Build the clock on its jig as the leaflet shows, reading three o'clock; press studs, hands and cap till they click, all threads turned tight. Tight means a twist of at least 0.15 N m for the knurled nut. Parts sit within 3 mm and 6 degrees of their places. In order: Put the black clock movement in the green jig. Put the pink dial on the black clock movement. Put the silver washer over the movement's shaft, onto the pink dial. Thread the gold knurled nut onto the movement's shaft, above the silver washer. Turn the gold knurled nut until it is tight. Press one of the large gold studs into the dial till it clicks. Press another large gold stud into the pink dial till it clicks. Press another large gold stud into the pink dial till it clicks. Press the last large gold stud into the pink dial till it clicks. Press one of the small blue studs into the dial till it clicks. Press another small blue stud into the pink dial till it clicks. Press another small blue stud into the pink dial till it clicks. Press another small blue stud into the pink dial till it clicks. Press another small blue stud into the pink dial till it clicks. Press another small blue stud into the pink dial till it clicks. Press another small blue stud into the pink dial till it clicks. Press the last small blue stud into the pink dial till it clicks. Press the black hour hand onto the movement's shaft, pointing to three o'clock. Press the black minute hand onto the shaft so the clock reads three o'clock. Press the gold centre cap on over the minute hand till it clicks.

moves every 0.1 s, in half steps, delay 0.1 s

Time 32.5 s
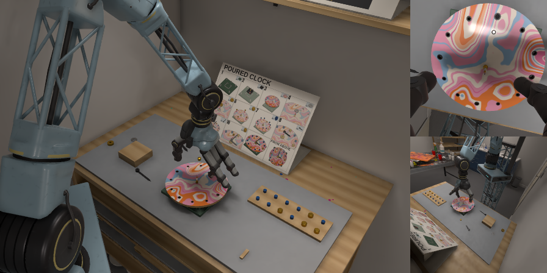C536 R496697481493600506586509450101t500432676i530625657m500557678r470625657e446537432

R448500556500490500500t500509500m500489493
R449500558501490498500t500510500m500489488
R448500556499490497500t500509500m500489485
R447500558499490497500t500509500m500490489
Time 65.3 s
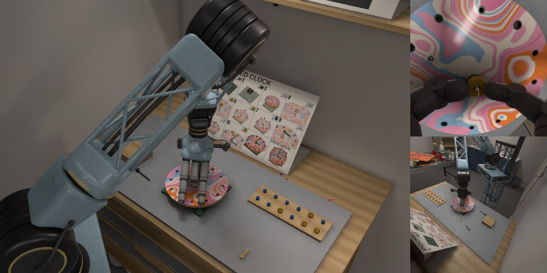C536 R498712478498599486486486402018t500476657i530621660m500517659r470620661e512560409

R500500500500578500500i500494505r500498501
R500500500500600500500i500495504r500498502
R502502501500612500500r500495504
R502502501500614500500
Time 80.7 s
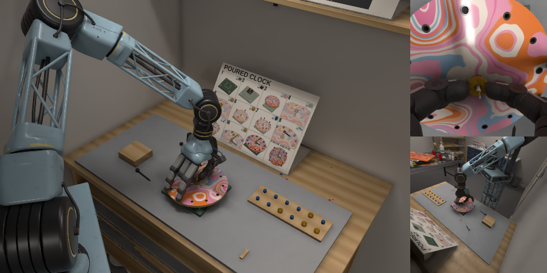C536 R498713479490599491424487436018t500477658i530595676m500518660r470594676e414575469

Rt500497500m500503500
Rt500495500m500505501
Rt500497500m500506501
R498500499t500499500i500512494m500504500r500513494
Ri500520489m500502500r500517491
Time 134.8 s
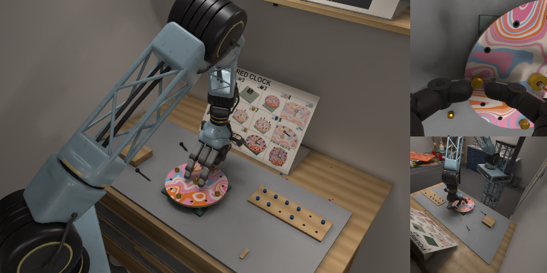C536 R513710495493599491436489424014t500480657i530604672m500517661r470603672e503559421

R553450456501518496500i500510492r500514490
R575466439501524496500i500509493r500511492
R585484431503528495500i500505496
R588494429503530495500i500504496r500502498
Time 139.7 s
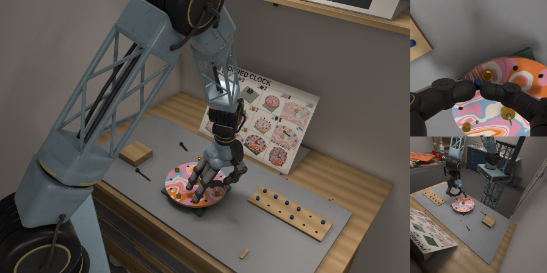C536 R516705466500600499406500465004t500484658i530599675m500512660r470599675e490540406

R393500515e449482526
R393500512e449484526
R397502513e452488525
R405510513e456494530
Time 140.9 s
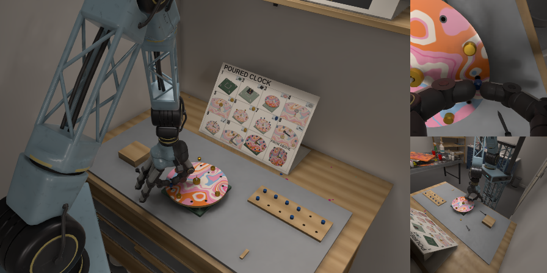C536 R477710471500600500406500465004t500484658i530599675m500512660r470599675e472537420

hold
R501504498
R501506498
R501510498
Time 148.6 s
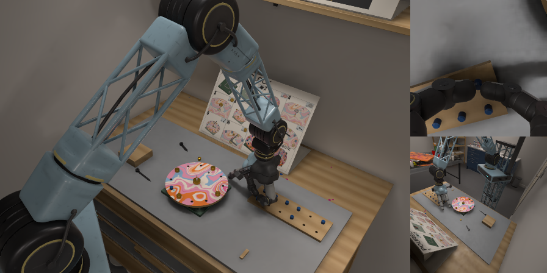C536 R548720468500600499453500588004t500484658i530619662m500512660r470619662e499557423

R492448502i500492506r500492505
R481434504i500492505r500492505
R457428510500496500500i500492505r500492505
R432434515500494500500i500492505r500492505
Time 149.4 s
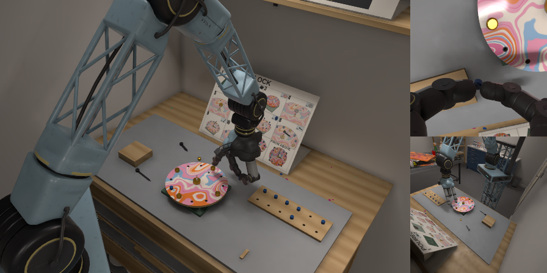C536 R530700471500600500448500586004t500484658i530600674m500512660r470600675e482541417

R396494522499490502500
R396498522499490502500e445484514
R396500522500492500500e446486516
R393502522500492500500e449488514
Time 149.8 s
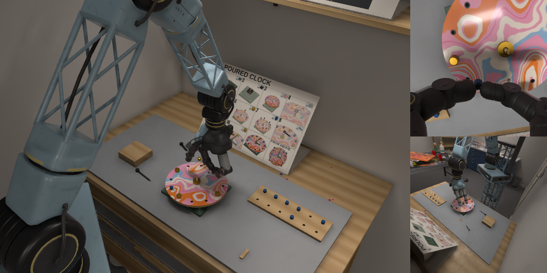C536 R509699476500600499443500582004t500484658i530599675m500512660r470598676e471536419

R396504522499490502500e454490515
R399512521499490502500
R410530519501492503500
R424544516502494501500
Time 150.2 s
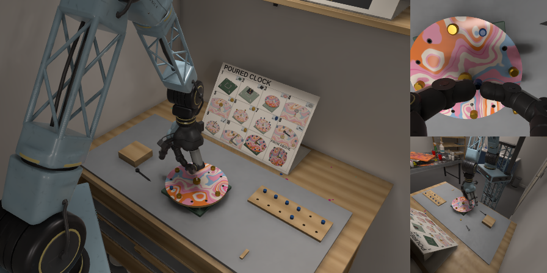C536 R487700480500600499438501578004t500484658i530599675m500512660r470598676e460534423

R456550509
R481542504500498500500
R496526499
hold
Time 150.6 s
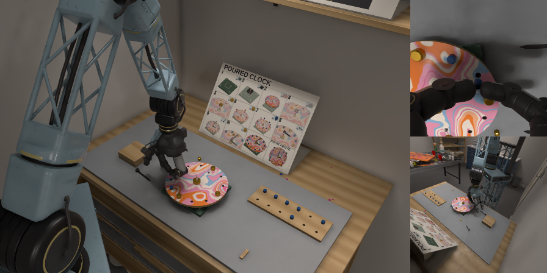C536 R477709483500600499435501576004t500484658i530599675m500512660r470598676e458538430

hold
hold
hold
R503504499
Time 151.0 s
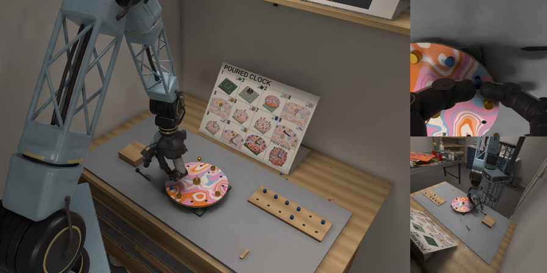C536 R476710483500600499435500576004t500484658i530599675m500512660r470598676e458539431

R504506498
R504510498
R501510498
R500508500t500513491m500482489
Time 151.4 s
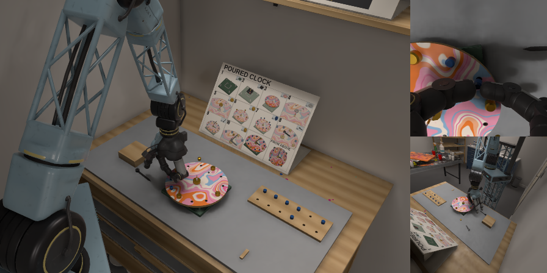C536 R477712482500600499435500576004t500484658i530599675m500512660r470598676e459540432

hold
hold
hold
R500506500
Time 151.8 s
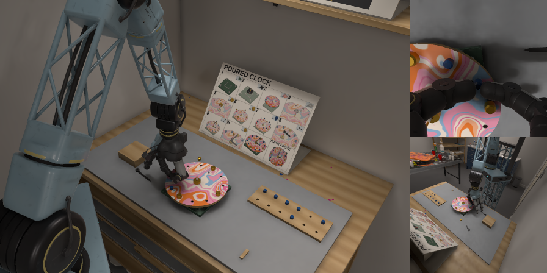C536 R477712482500600499435500576004t500485658i530599675m500512660r470598676e460540432

R500512500
R499516502
R500520500
R500520500
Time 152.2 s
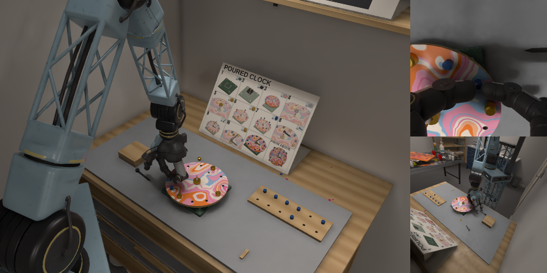C536 R477713482500600499435500576004t500485657i530599675m500513660r470598676e460541433

R500516500t500511494m500480488
R500504500
R500494500
R500494500
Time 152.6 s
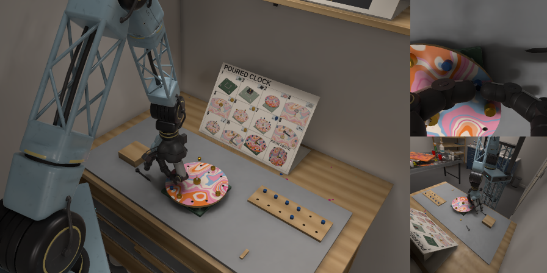C536 R477714482500600499435500576004t500484657i530599675m500512659r470598676e460541433

hold
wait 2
Rt500507497m500490495
Rt500500499m500499500
Rt500499500m500501500
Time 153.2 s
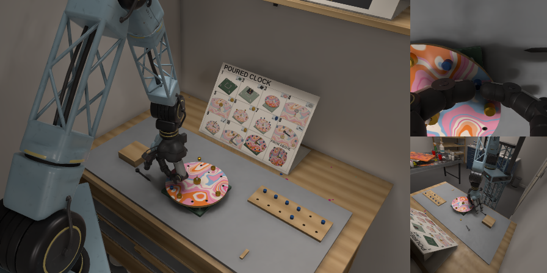C536 R477713483500600499435500576004t500484658i530599675m500512660r470598676e460541433

hold
Rt500498500m500502500
Rt500496500i500510494m500504500r500510494
Rt500497500i500515491m500504500r500516490
Ri500515490r500520487
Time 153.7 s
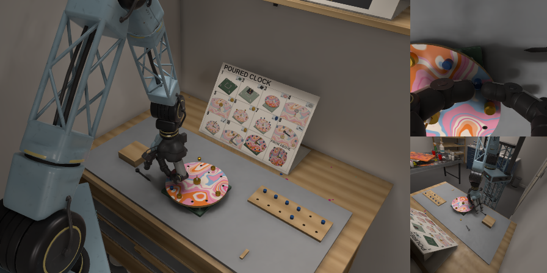C536 R477713483500600499435500576008t500482658i530601674m500514660r470599675e460541433

Ri500512491m500502500r500516489
Ri500510492r500511491
R500492500i500509492r500506495
R500478500i500506495r500504497
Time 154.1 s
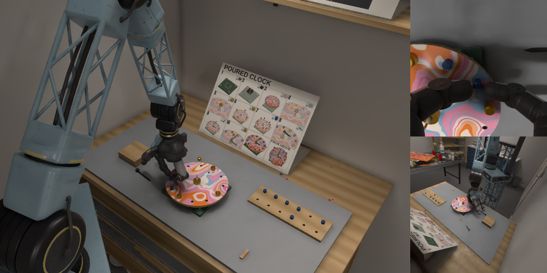C536 R477713483500600499435500576013t500481658i530618662m500517660r470621661e460541433

R511464498500502500500
R531456497500504500500
R559462494500508500500r500501499
R585476492500510500500
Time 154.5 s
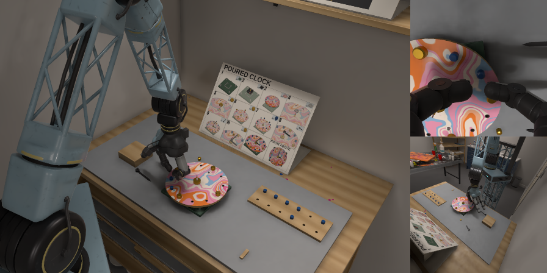C536 R479707482500600499436500577013t500480658i530624657m500517660r470623659e459537428

R600490490500512500500
R609498491500514500500e547516495
R609500491500514500500
R608500490500514500500
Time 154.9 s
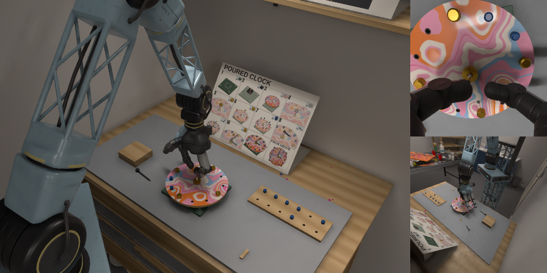C536 R499704481500600500443500582013t500480658i530624657m500517660r470623659e468538424

R608500490500514500500
R608500490498514499500
R607500492499512497500
R607500492501512498500
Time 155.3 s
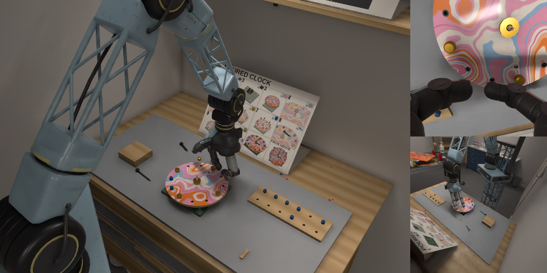C536 R521704479499600499451500587013t500480658i530624657m500517660r470623659e479543423

R608506490500514500500
R608516490500514500500
R595532491501512498500e550544512
R579546493501510498500
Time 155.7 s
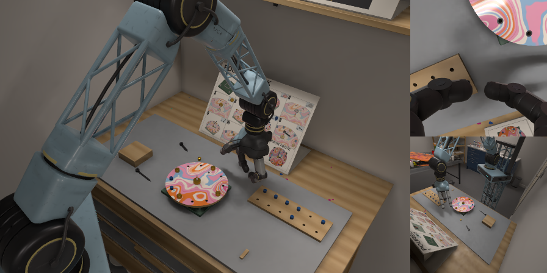C536 R546706477499600499461501592013t500480658i530624657m500517660r470623659e493552423

R554552495501506498500
R528546497
R508530498
hold
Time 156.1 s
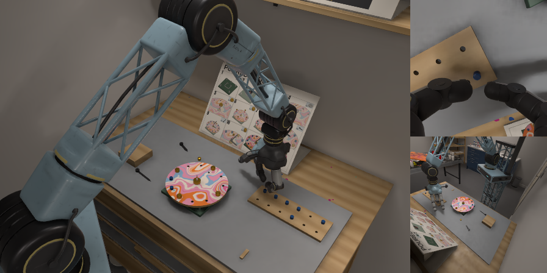C536 R556715477499600499465500593013t500480658i530624657m500517660r470623659e499559426

hold
R500500500
hold
R500506500500502500500
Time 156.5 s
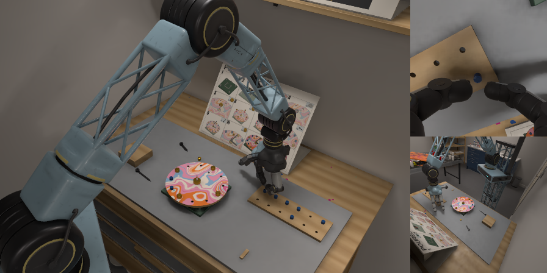C536 R556716477500600499464500593013t500480658i530624657m500517660r470623659e499560426

R501516498
R501522498
R501522498
R500514500
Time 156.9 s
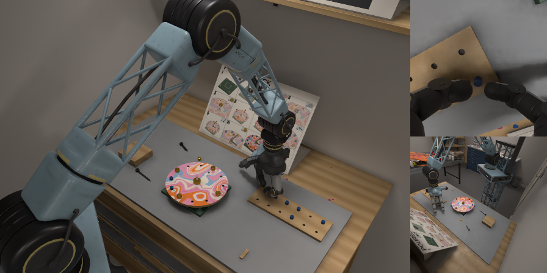C536 R556720476499600499465500594013t500480658i530624657m500517660r470623659e500561427

hold
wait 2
Rt500504500m500496500
Rt500505500m500495500
Rt500505500m500495500
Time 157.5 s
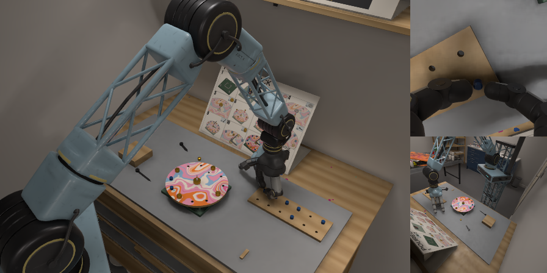C536 R556721476500600499465500594012t500481658i530624657m500516660r470623659e501562427

Rt500504500m500495500
Rt500501500m500498500
Rt500503498i500498502m500493496r500501499
Rt500507495i500494505m500486491r500497502
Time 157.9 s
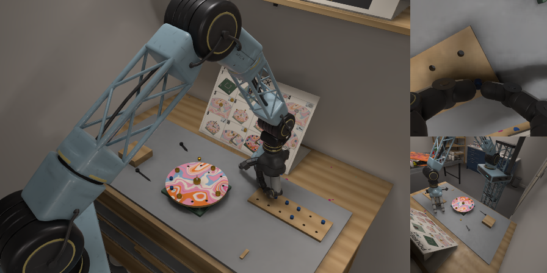C536 R556721476500600499465500594004t500485659i530624657m500513661r470623659e501562427

Rt500511493i500493506m500481488r500493506
R500494500i500492506r500492506
R500480500t500512492i500492506m500481488r500494505
R493460503i500492506r500495504
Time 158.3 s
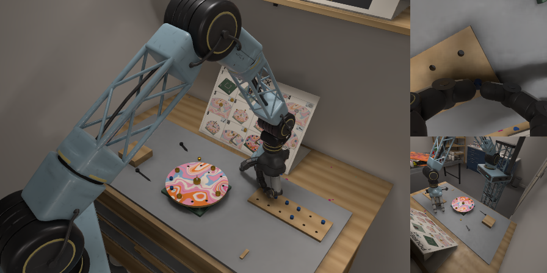C536 R556720476500600499465500594004t500484659i530616664m500512660r470613666e501562427

R482442505i500492505r500493504
R458438513i500492505m500481489r500496502
R431446524i500492505
R411462532i500492504
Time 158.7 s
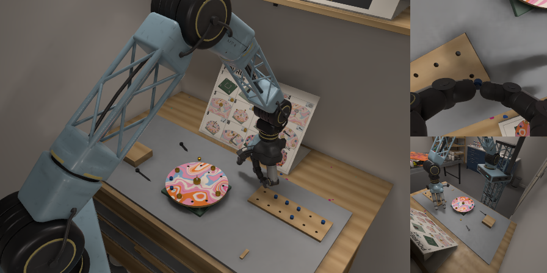C536 R550709478500600500465500594004t500484659i530606671m500512660r470603673e495555425

R402478538
R399490536e438478524
R399498536i500495502
R398498537
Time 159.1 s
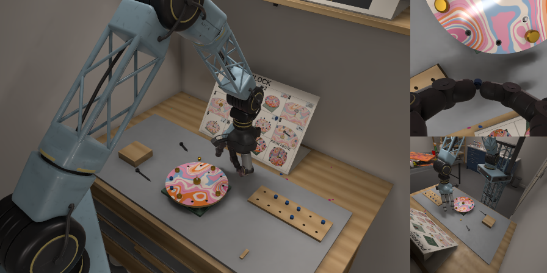C536 R527705486500600500465500594004t500484659i530598675m500512660r470602674e480547429

R398500537
R397500535499500502500
R399500536
R402502535
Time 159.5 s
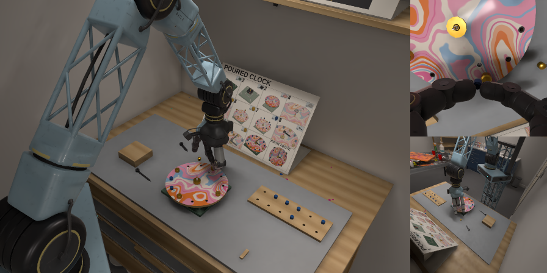C536 R509705493500600499465501594004t500484659i530595676m500512660r470602674e471545432

R408510532
R427520526
R457530514
R482526505
